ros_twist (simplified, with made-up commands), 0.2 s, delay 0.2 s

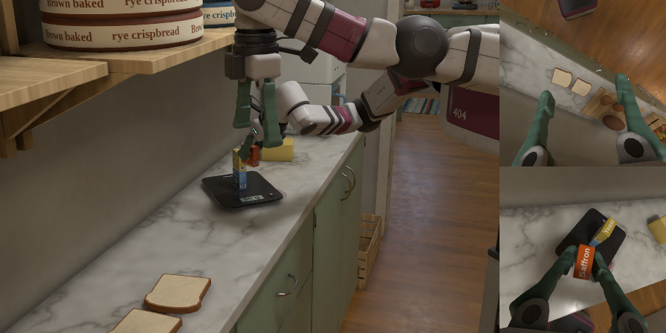R 328 -530 1032, 22 -62 -75, -94 -34 1, 21. L 525 -54 1242, 0 0 -100, 0 100 0, 100. Camera 894 753 1505, -38 -86 -34, -91 41 -2

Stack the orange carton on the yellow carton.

right_twist: {linear: {x: -0.026, y: -0.163, z: 0.048}, angular: {x: 0.00, y: -0.03, z: -0.53}}
right_gripper: {position: 0.018}
left_twist: {linear: {x: 0.000, y: 0.000, z: 0.000}, angular: {x: 0.00, y: 0.00, z: 0.00}}
left_gripper: {position: 0.100}
